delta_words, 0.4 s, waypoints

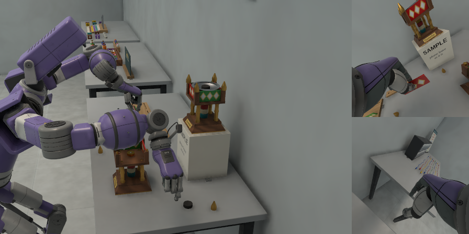R 6 662 950, 0 100 1, 42 1 -91, 24, tips 15 20 125, 15 74 125, 6 43 74, -10 40 66. L -161 612 1468, 8 100 2, -95 8 -31, 0, tips 15 -41 124, 17 -55 126, 6 -45 63, -11 -43 56. Base. Camera 833, 1 40 92, 100 -2 0

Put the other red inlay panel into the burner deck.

R right 0 tipaway 0 open 1t500500500i500500500m500500500r500500500 L right 0 tipaway 0t502490496i501510497m500500501r500500500 B472454498
